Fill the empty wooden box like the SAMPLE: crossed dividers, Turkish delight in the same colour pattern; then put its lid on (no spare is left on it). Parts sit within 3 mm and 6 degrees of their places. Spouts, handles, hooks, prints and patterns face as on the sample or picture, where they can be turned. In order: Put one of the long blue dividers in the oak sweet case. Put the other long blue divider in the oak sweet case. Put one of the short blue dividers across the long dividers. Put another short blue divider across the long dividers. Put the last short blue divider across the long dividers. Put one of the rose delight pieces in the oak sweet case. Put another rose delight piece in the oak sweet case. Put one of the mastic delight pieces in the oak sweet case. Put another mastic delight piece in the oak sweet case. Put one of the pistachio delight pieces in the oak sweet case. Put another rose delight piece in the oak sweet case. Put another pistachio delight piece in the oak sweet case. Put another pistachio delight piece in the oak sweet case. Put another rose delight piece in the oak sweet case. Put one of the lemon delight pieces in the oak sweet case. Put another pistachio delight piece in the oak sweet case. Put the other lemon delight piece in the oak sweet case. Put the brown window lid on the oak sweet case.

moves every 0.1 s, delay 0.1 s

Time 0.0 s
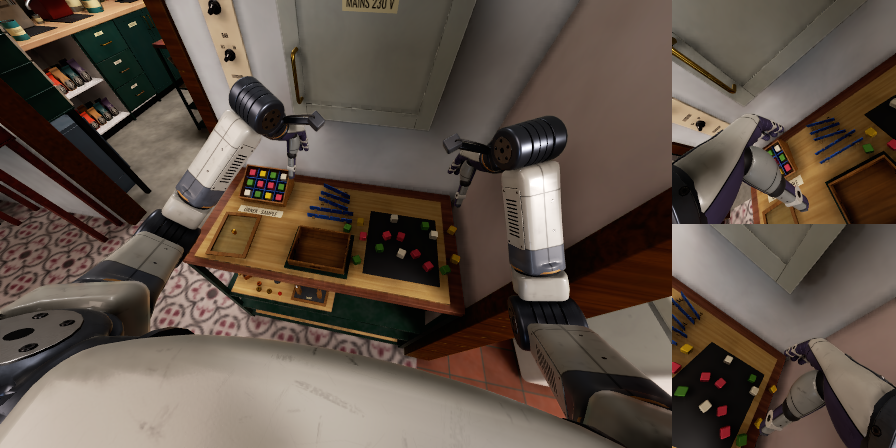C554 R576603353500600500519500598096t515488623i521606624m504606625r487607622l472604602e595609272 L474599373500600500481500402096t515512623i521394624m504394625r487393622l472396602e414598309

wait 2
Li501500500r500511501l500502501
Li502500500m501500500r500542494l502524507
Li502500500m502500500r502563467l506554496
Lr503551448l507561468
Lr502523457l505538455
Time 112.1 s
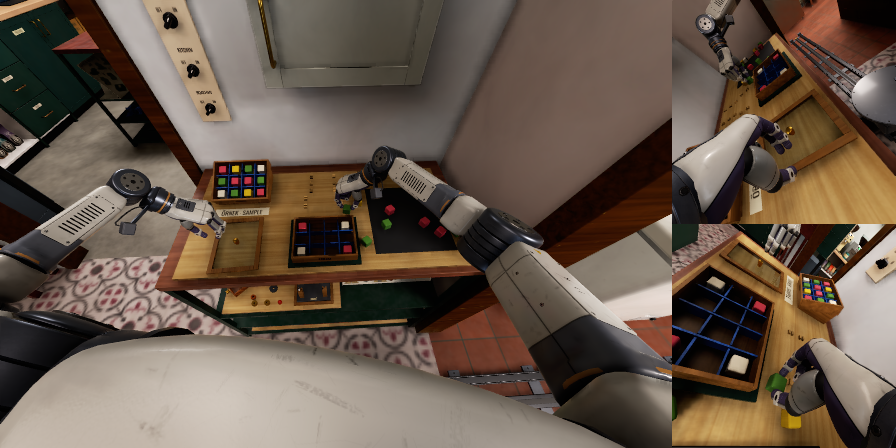C554 R509646373500600500402500521012t515528624i515565625m507544570r490541562l479539556e571586300 L405643341500600500401500487025t514473624i524433625m507433626r490460566l479461560e369581263

R489468486500491500500
R481474475500489500500
R476485467500488500500e508498499
R474499464499488500500e504503497
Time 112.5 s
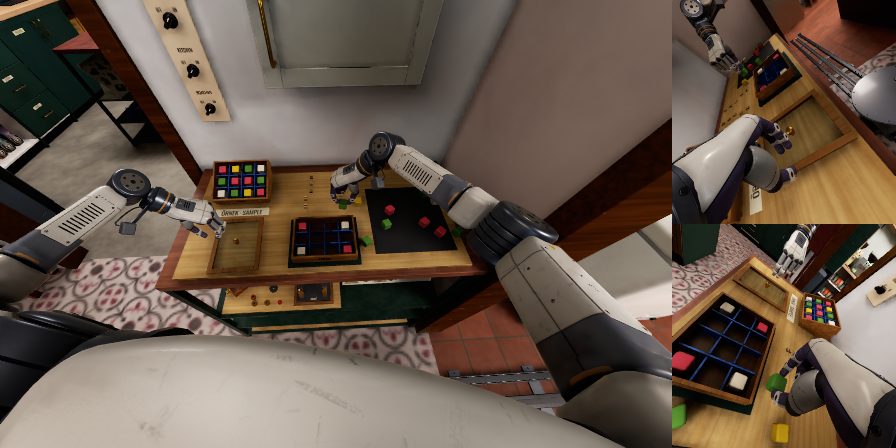C554 R503634364500600500400500507012t515528624i515565625m507544568r490541560l479540555e575582301 L405643341500600500401500487025t514473624i524433625m507433626r490460566l479461560e369581263

R476512468499489501500e498509497
R483523477499492500500
R491529489500495500500
R498526497
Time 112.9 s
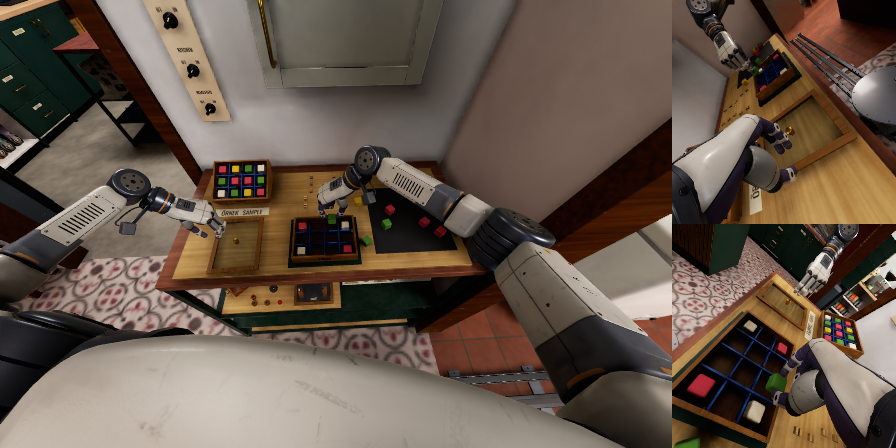C554 R496641355500600500400500495012t515528624i515565625m507544568r490541560l479540555e574586299 L405643341500600500401500487025t514473624i524433625m507433626r490460566l479461560e369581263

R500519500
R500510500t500503499i500497499
R500504500t500501500i500499500
Rt500498500i500502500
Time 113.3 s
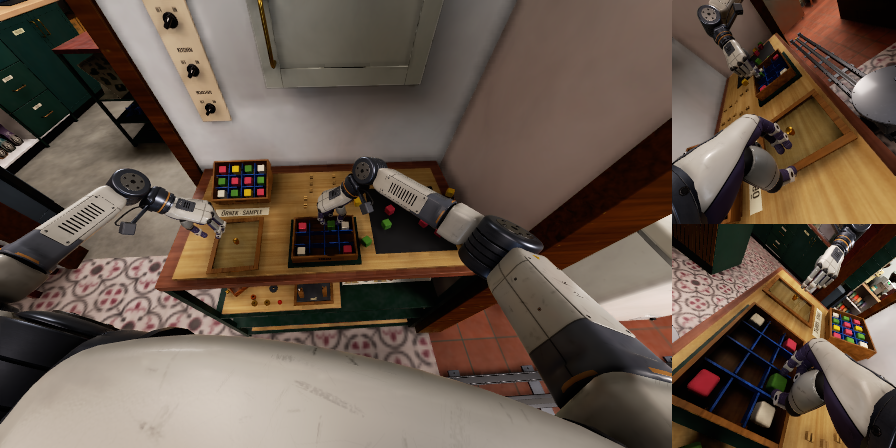C554 R496647355500600500400500495012t515527624i515565625m507544568r490541560l479540555e572589298 L405643341500600500401500487025t514473624i524433625m507433626r490460566l479461560e369581263

Rt500496500i500504500
Rt500497500
Ri500502500
Ri500501500
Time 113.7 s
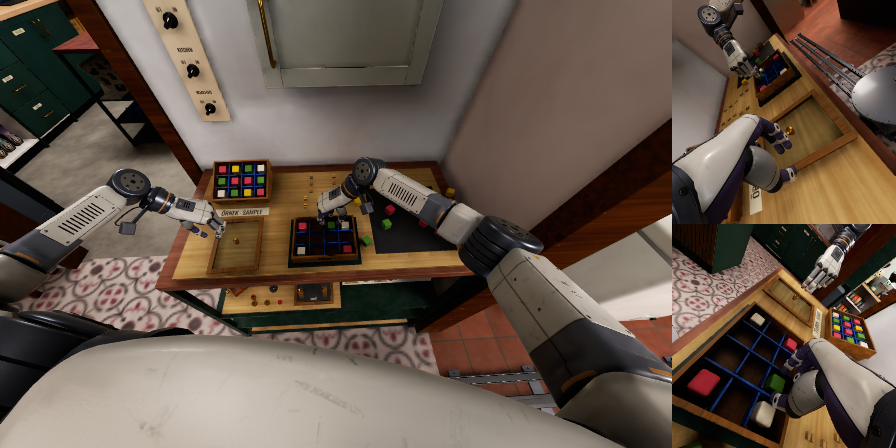C554 R496647355500600500400500495017t515524624i515568625m507544568r490541560l479540555e572589298 L405643341500600500401500487025t514473624i524433625m507433626r490460566l479461560e369581263

Ri500501500
hold
Rt500501500
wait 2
R500493500
R502486501500501500500
R514481506500507500500i500501500m500500502r500500502l500500501
R529484510500514500500t500497500i500503500m500499503r500500503l500500502
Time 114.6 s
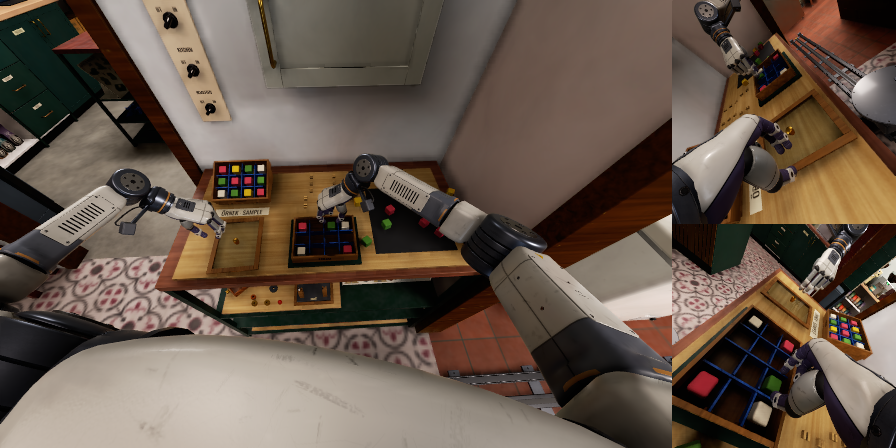C554 R496643355500600500400500496017t515525624i515569625m507544568r490541560l479540555e573588299 L405643341500600500401500487025t514473624i524433625m507433626r490460566l479461560e369581263

R539489513500520500500m500499504r500501503
R543494515500525500500m500499503r500500502l500500502e538495488
R544497515500527500500m500500503r500500502e536495487
R543499515500528500500l500500501e533496486
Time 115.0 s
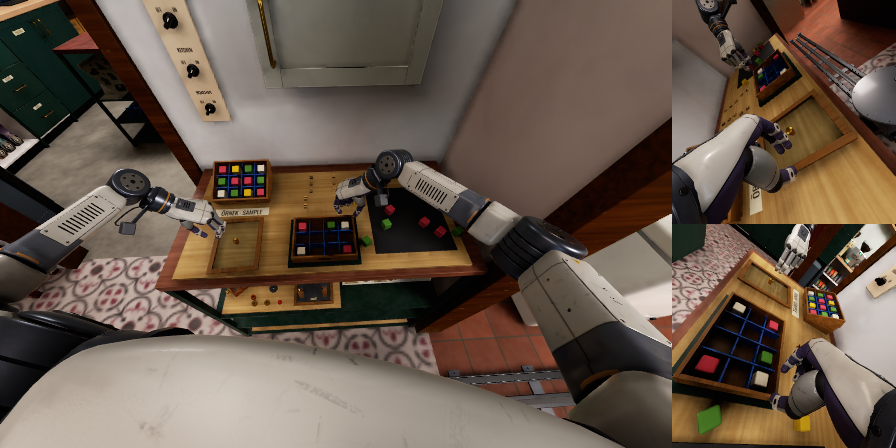C554 R513639361500600500404500529020t515522624i515572625m507543573r491541564l478540558e589585294 L405643341500600500401500487025t514473624i524433625m507433626r490460566l479461560e368581263

R543501515500527500500r499500502l500500501e529497486
R543502515500527500500e526497486
R543503515500527500500l500499501e523497487
R543505515500528500500
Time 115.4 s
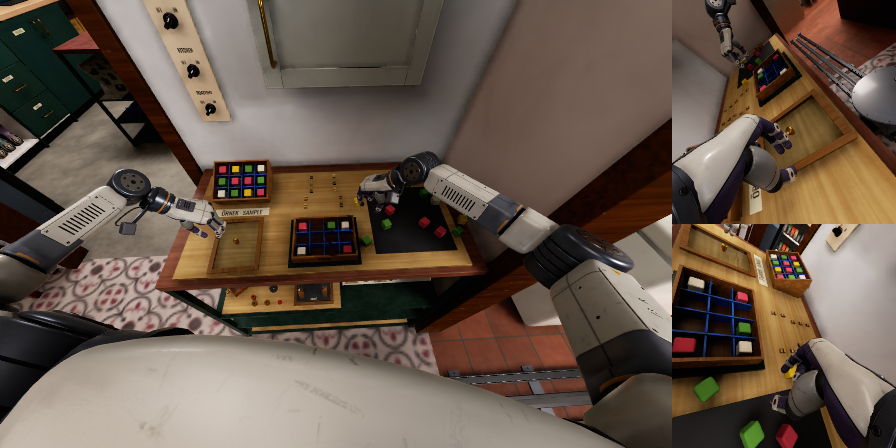C554 R530640367500600500422500562021t515522624i515572625m507543574r490541566l478540559e600584289 L405643341500600500401500487025t514473624i524433625m507433626r490460566l479461560e369581263

R542508515500526500500
R538510513500523500500l501500501
R528511510500515500500
R516510505500508500500l501500500
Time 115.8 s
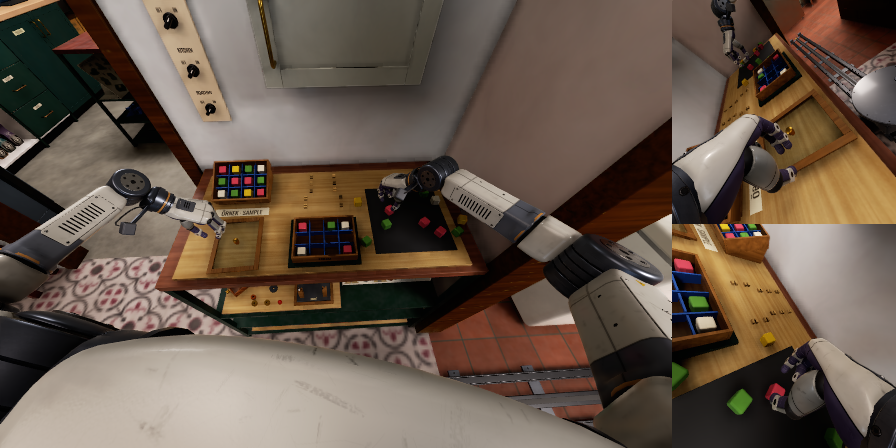C554 R545643372500600500444500583021t515522624i515572625m507543574r490541566l479539560e604585285 L405643341500600500401500487025t514473624i524433625m507433626r490460566l479461560e369581263

R507507503
R502503501
hold
hold
hold
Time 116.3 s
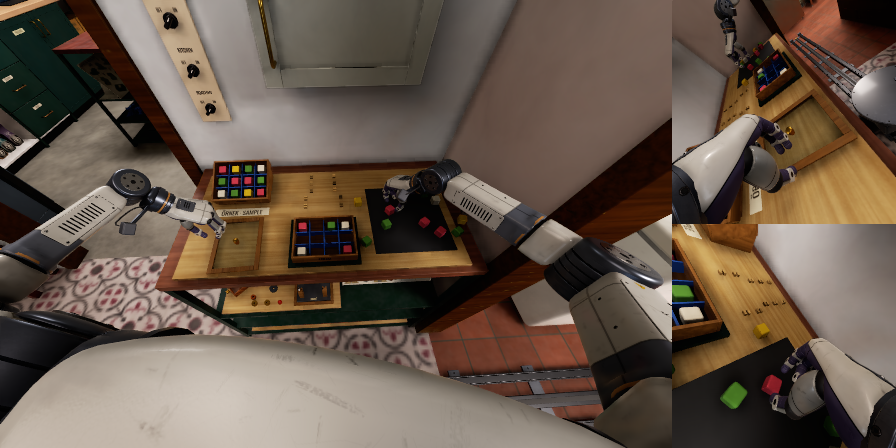C554 R547645373500600500446500584021t515522624i515572625m507543574r490541566l479539559e605586285 L405643341500600500401500487025t514473624i524433625m507433626r490460566l479461560e369581263

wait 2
R500504500500499500500
R500508500
R500511500500499500500
R500510500
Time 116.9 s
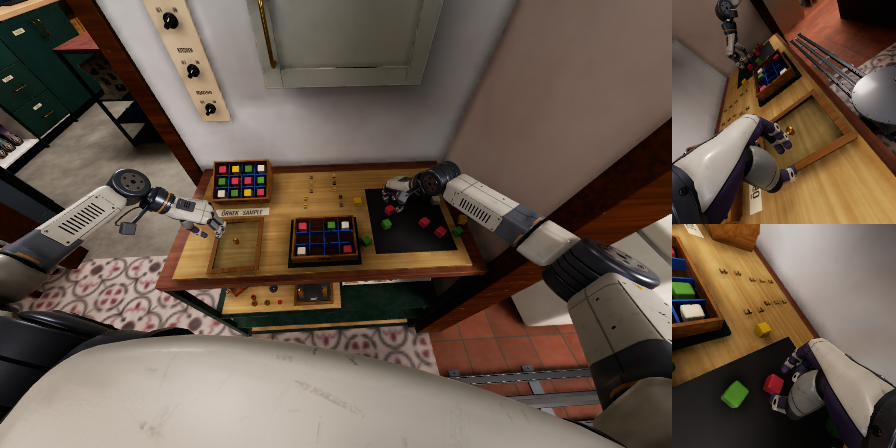C554 R547647373500600500445500584021t515522624i515572625m507543574r490541566l479539559e604587285 L405643341500600500401500487025t514473624i524433625m507433626r490460566l479461560e369581263

R500506500
hold
hold
Rt500505500i500495500
hold
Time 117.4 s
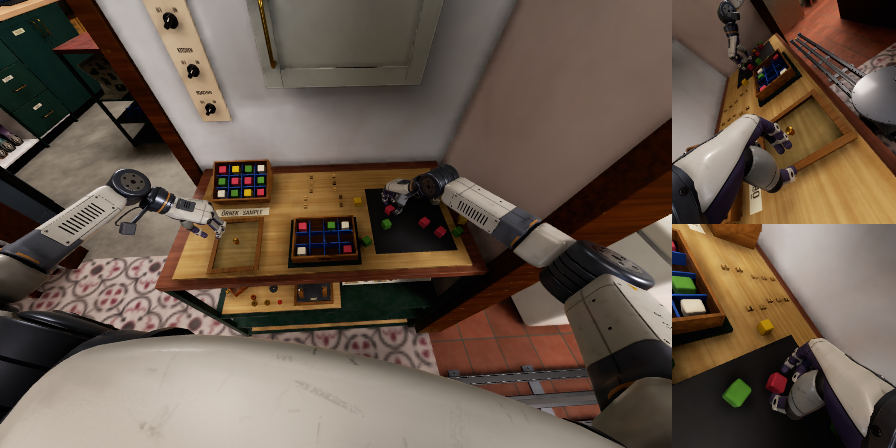C554 R547649373500600500445500584019t515523624i515571625m507543574r490541566l479539559e603587285 L405643341500600500401500487025t514473624i524433625m507433626r490460566l479461560e369581263

Ri500495500
Rt500504500i500495500
Rt500504500i500495500
Rt500501500i500497500
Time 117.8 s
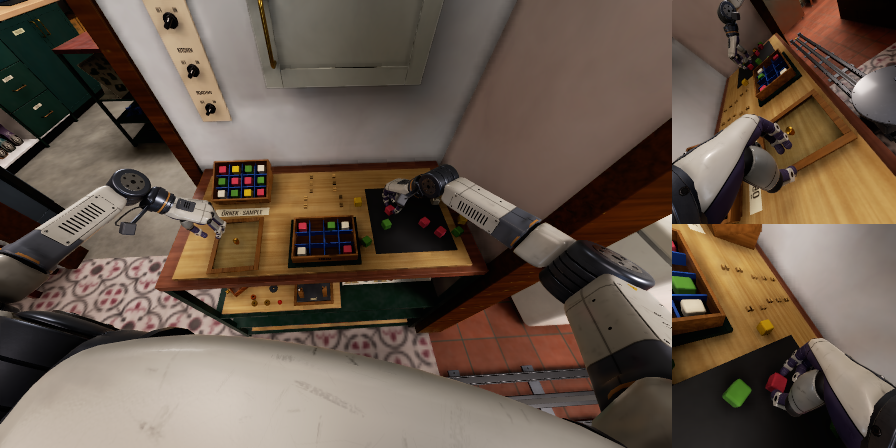C554 R547649373500600500445500584012t515528625i515566626m507543574r490541566l479539559e603587285 L405643341500600500401500487025t514473624i524433625m507433626r490460566l479461560e369581263

Rt501503499i501496499r500500499
Rt501504498i501495498m500500497r500500497l500500497
R500498500t501507499i501493499
R500493500i500494499m500500497r500500497
R500484500500501500500t500506499m500500497r500500497l500501498
R500475500500503500500
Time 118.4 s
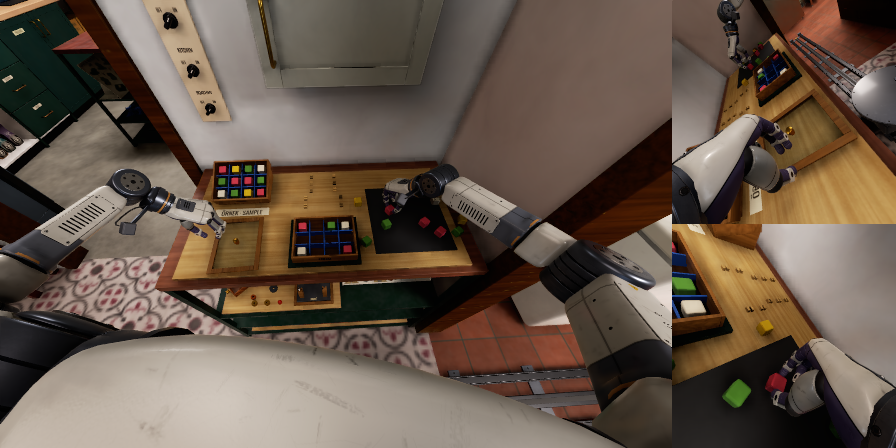C554 R547647373500600500445500584011t515528625i515565626m507543570r490540563l479539557e604586285 L405643341500600500401500487025t514473624i524433625m507433626r490460566l479461560e369581263

R492471495500505500500
R477474487499509500500m500501498r500501498l501500499e503491503
R464481479499511500500
R456487475500512500500
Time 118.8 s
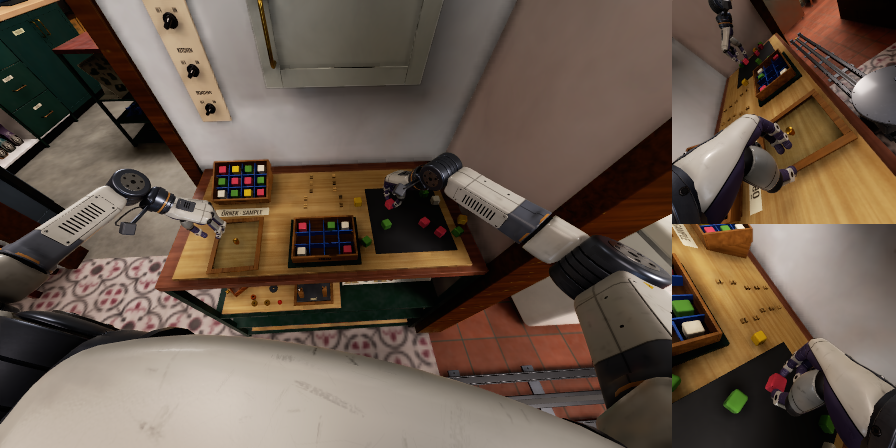C554 R541637370500600500453500588012t515528624i515565626m507544568r490541560l479540555e605583285 L405643341500600500401500487025t514473624i524433625m507433626r490460566l479461560e368581263

R454493473500512500500
R454496473500512500500
R454498473500512500500
R454499474500512500500
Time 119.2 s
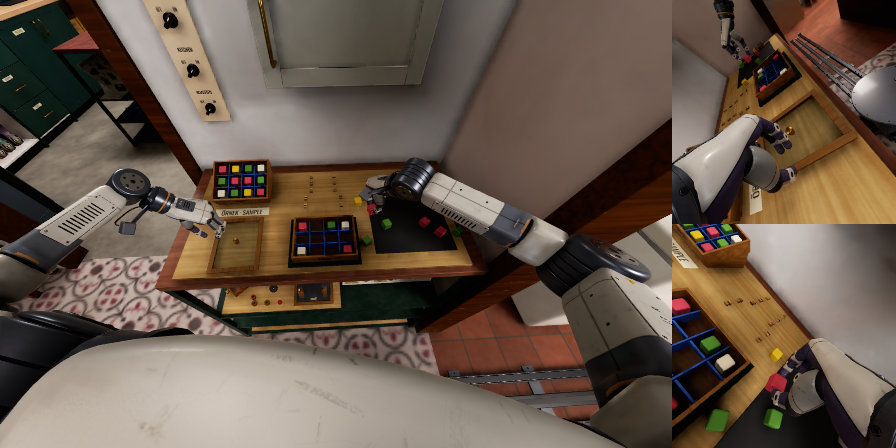C554 R524634359500600500468500595012t515528624i515565626m507544567r490541560l479540554e599588288 L405643341500600500401500487025t514473624i524433625m507433626r490460566l479461560e369581263

R454501473499512500500e467513511
R454502474499512500500e464512511
R457507475500512500500e463513509
R460513477500511500500
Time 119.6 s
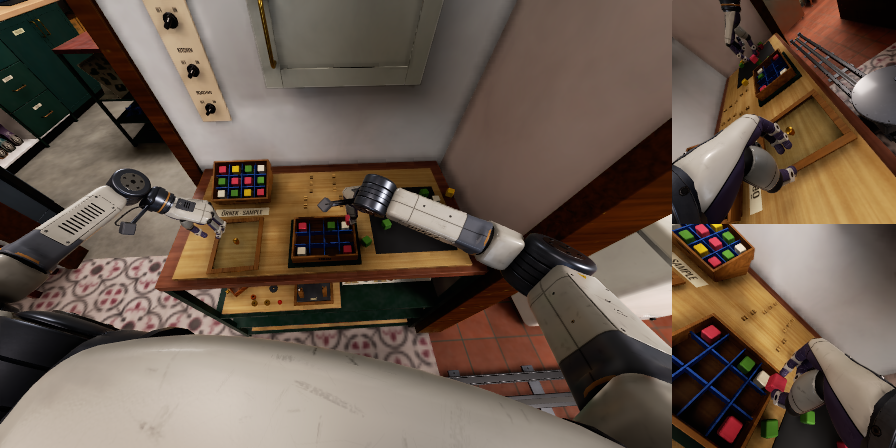C554 R506634349500600500484500599012t515528624i515565626m507544567r490541560l479540554e585593292 L405643341500600500401500487025t514473624i524433625m507433626r490460566l479461560e369581263

R472520483500509499500
R486527491
R497526498500502500500
R501520500
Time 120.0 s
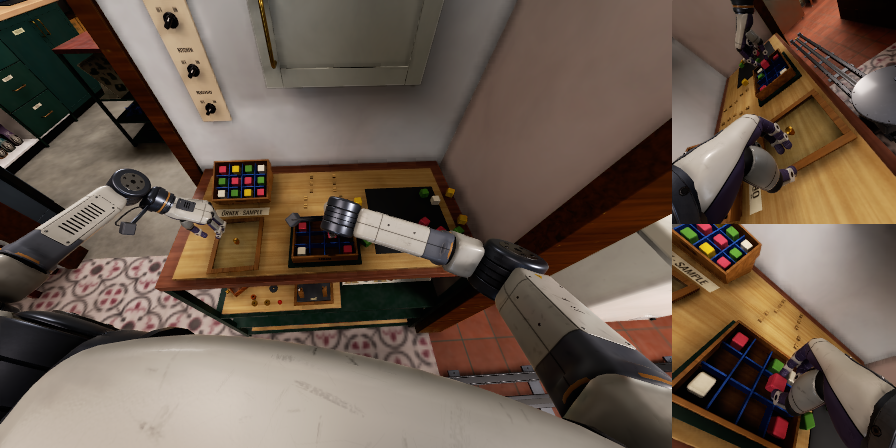C554 R497643343500600500494500600012t515528624i515565626m507544567r490541560l479540554e577599291 L405643341500600500401500487025t514473624i524433625m507433626r490460566l479461560e369581263

R501511500t500503499i501497499
Rt501500500i500499500
Rt500498500i500502500
Rt500496500i500504500
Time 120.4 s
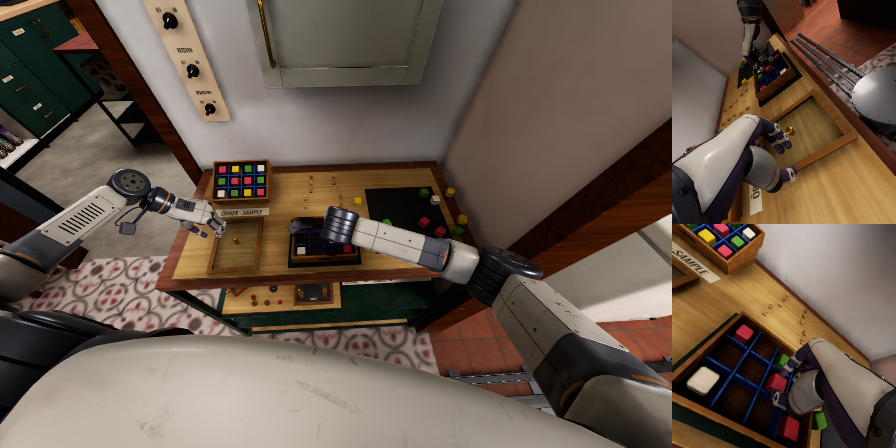C554 R497647343500600500494500600013t515527624i515566626m507544567r490541560l479540554e577600290 L405643341500600500401500487025t514473624i524433625m507433626r490460566l479461560e369581263

Ri500504500
Rt500498500
Ri499503500
Rt500501500i499503500
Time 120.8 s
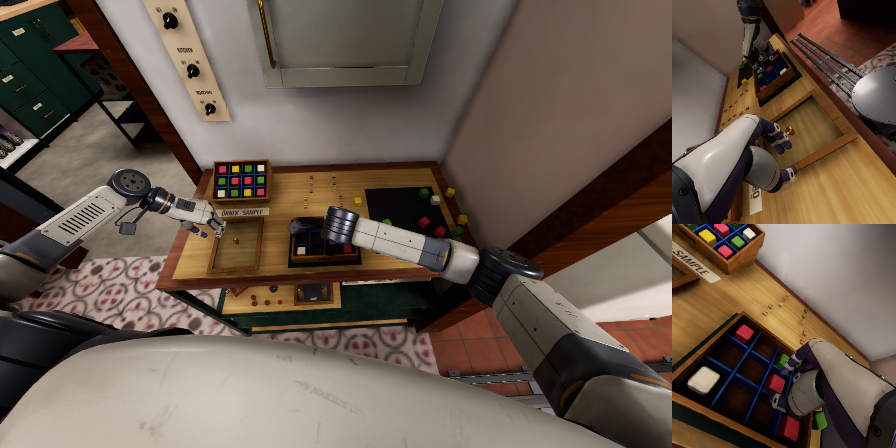C554 R497647343500600500494500600018t515524624i515568626m507544567r490541560l479540554e577600290 L405643341500600500401500487025t514473624i524433625m507433626r490460566l479461560e369581263

hold
Ri500503500
hold
hold
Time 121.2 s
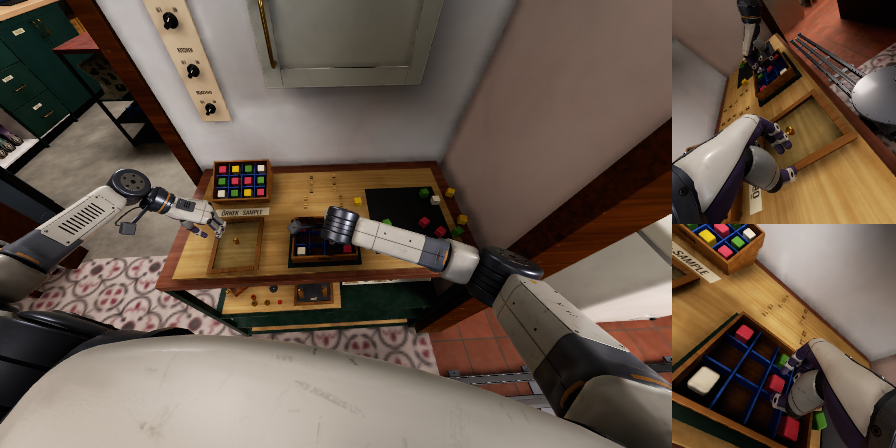C554 R497647343500600500494500600018t515524624i515570625m507544567r490541560l479540554e577600290 L405643341500600500401500487025t514473624i524433625m507433626r490460566l479461560e369581263

Ri500500501
R499499500i500499500
R499493500
R503486501i500501500
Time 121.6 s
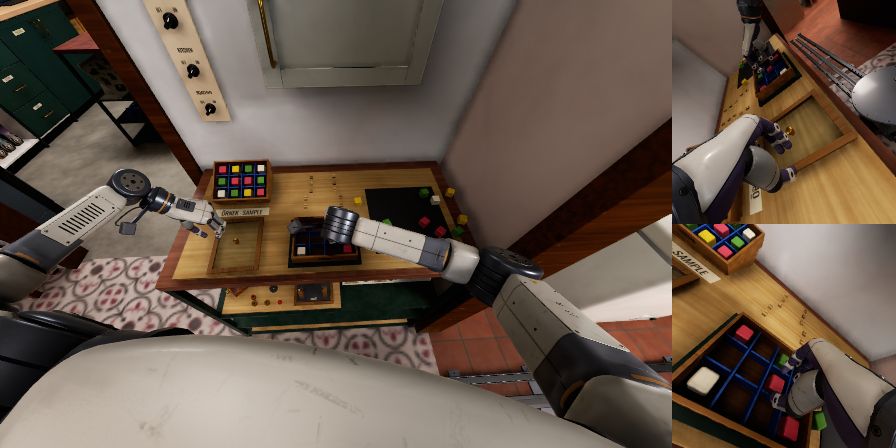C554 R496646343500600500494500600018t515524624i515570626m507544567r490541560l479540554e577600290 L405643341500600500401500487025t514473624i524433625m507433626r490460566l479461560e369581263

R518481506500497500500i500501500m500499503r500500502l500500502e519487503
R537483512500493500500t500497500i500502500m499499505r500499505l500499504e536482498
R554488517500489500500m499500505l500499504e550480491
R563495519499487500500t500498500m500499503r500499503e554481484
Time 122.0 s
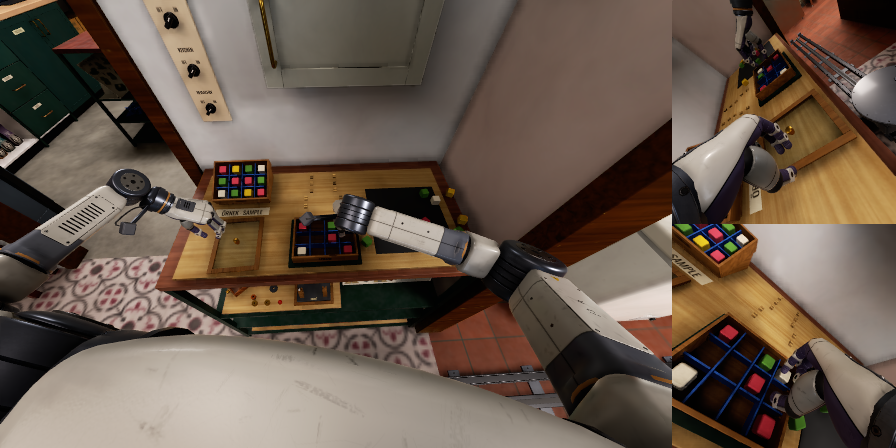C554 R509640347500600500486500599020t515522624i515572626m506543571r490540564l478539558e589594289 L405643341500600500401500487025t514473624i524433625m507433626r490460566l479461560e369581263

R566500521500486500500m500500502r500500502e552481480
R563503521500486501500i500499500m500500502l500500501e546482479
R556507518500487501500e537484480
R546510514500489500500
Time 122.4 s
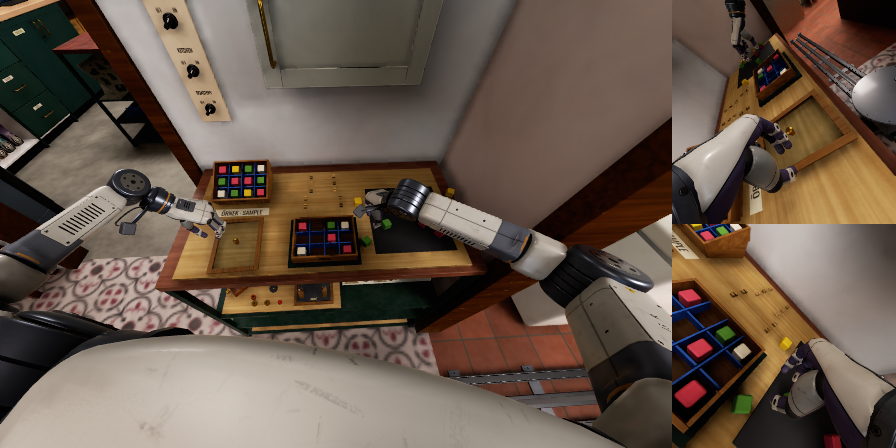C554 R533640355500600500468500595021t515522624i515572626m506543574r490540566l478539559e607587282 L405643341500600500401500487025t514473624i524433625m507433626r490460566l479461560e369581263

R531512509500492500500
R517512505
R506508502
hold
